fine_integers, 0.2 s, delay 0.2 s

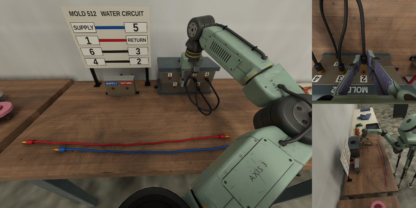R 759 -173 129, 23 1 -97, -1 100 0, 16. Base. Head -2 40. Camera 241 -3 417, 76 -3 -64, -4 -100 0
75918,-17294,12902,-135,29086,78,1643,0,0,0,-358,6998

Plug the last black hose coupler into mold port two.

78088,-17307,12838,-22,29076,-74,0,3,1,0,-363,6995
